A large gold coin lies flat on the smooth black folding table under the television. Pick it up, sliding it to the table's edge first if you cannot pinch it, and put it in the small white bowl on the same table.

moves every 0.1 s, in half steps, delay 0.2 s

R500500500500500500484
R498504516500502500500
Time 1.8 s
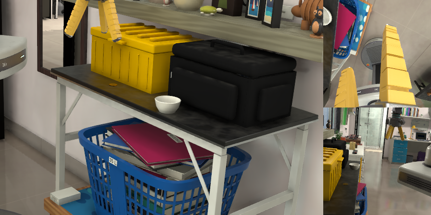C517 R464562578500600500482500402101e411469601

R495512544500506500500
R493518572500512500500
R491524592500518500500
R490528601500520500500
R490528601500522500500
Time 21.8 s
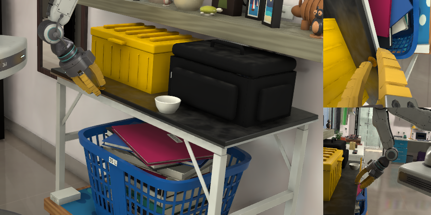C517 R457621666558575531443564449026e441510656

R506500503510502487500
hold
hold
hold
R500504498
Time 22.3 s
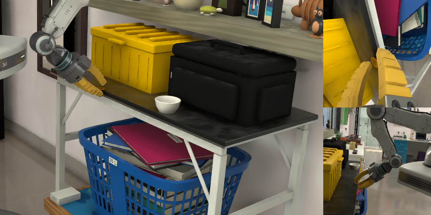C517 R458621667567564537451576456026e444523659

R500506498500500500474
R500506498
R500504498
hold
R500500498
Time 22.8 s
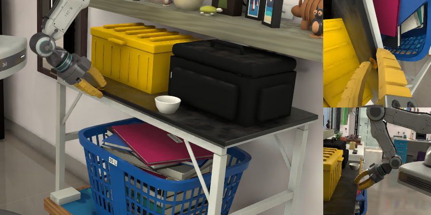C517 R458623667567564537451576456025e444524659

R500500498
R500500498
R500498498
R502496498
R502494498
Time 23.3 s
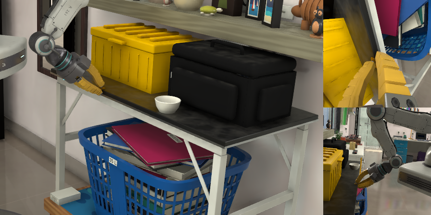C517 R458621667568564537452576457007e444523659

R502490498500500504500
R508480501497500510500
R514470504492500513500
R521460509492500517500
R527456511492500519500
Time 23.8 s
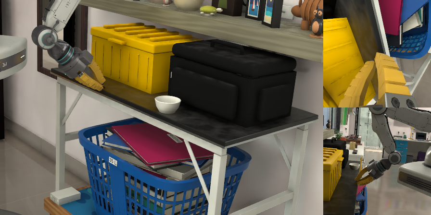C517 R459617667565568535448573455004e442517658

R517470508494500513500
R506488501
R502498498500500500500
hold
hold
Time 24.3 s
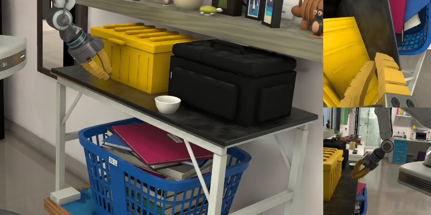C517 R463610670557576531441565452004e435498654

hold
R499500496
hold
hold
hold
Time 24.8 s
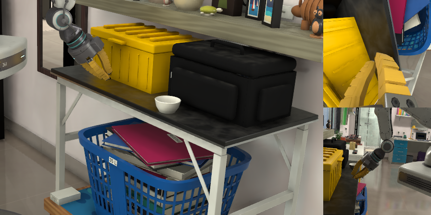C517 R463610669558576531441565451004e435498654

R524490485496502501500
R550480468490504503500
R567476450485506508500
R575476435483508510500
R576476425484508514500
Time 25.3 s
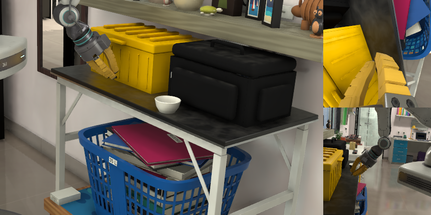C517 R470608665557578526439561449004e435495650

R574480420484508516500
R573486416486508518500
R571490414488508519500
R569492414490506519500
R567496414490506517500
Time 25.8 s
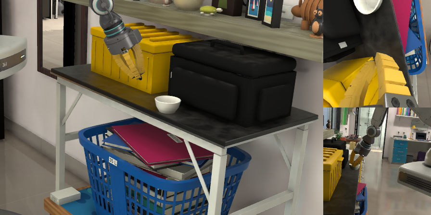C517 R491602646546588510428544447004e435488635

R565502413492506517500
R563506417494504515500
R552512434495502507500
R538514452498502502500
R519508474
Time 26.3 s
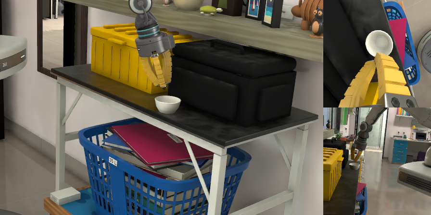C517 R509603624531595501420527447004e443496622

R505502491500500500500
hold
hold
hold
hold
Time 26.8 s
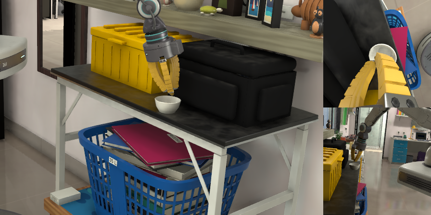C517 R513604620531595500419526447004e446501619

R498498500
R498496502
hold
hold
R500500498
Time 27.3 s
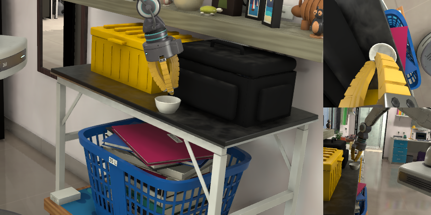C517 R513604620531595500419526447004e445501619

hold
R500510498
R502528498
R502538498
R500534500
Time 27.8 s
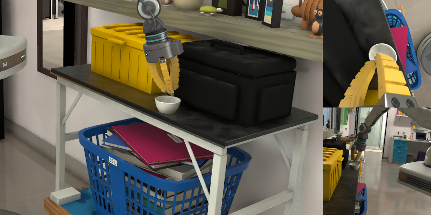C517 R513606620531595500419526447004e446502619

R500524500500500498509
R498518500
R498510498
hold
hold
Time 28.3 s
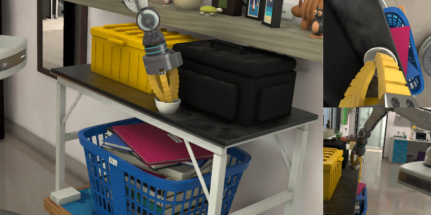C517 R514613620531595500419527447006e449507619

hold
hold
hold
R498490500
R498478500500500500540
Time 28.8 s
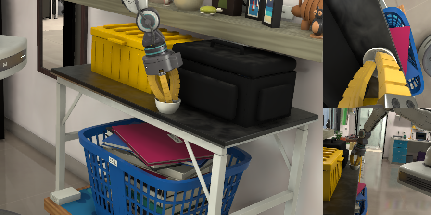C517 R513614620531595500419527447007e449507619

R494464499500500500540
R490452497500500500540
R482438498500500500540
R472426499500500502540
R458426499500500502540
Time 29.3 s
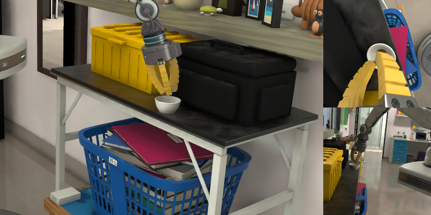C517 R512605620531595500419527447012e446502619

R448438498500500500536
R450456498
R460472499
R480486500
R494496499
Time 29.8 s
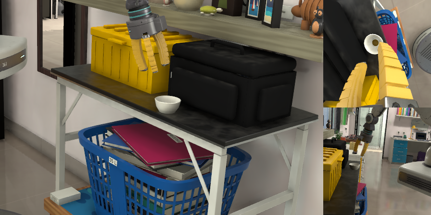C517 R500588620531595500419527447054e434485619

hold
hold
hold
hold
R500500496
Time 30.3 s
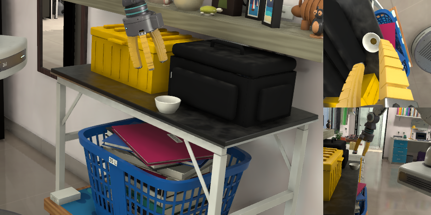C517 R499587620531595500419526447062e432483619

hold
hold
hold
hold
hold
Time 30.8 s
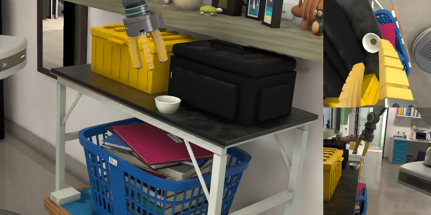C517 R499587620531595500419526447062e432483619

hold
hold
hold
hold
hold
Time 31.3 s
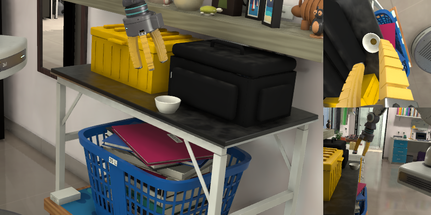C517 R499587620531595500419526447062e432483619

hold
hold
hold
hold
hold
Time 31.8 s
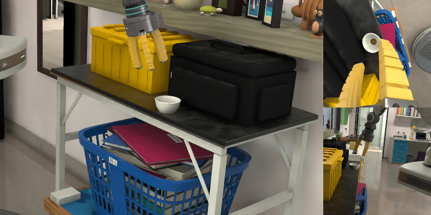C517 R499587620531595500419526447062e432483619

hold
hold
hold
hold
hold
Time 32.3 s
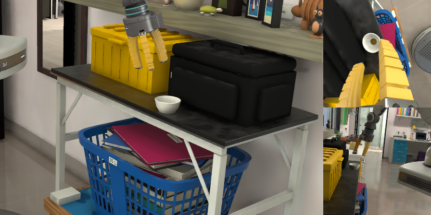C517 R499587620531595500419526447062e432483619

done
